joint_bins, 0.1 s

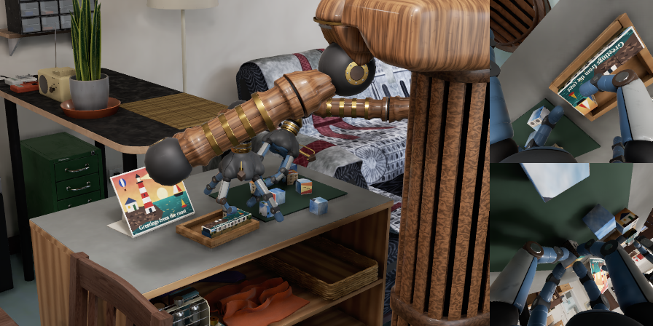R joints 24 57 -82 76 93 -68 -64, 683 121 57, -20 64 -74, -19 72 67, 17, tips 0 -20 175, 28 -1 178, 0 17 174, -28 0 178. L joints 76 65 -107 129 60 -93 -17, 483 299 62, 0 -1 -100, -30 95 -1, 46, tips 0 33 163, 146 0 157, 0 -33 163, -145 0 157. Torso joints 424. Base. Camera -1192 1175 857, 84 -44 -33, -47 -88 0

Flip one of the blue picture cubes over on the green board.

128 128 128 128 128 128 128 27 128 127 128 129 128 128 128 128 128 128 128 128 131 129 132 130 134 133 116 60 128 128 128 128 128 128 128 128 128 128 128 128 128 128 128 128
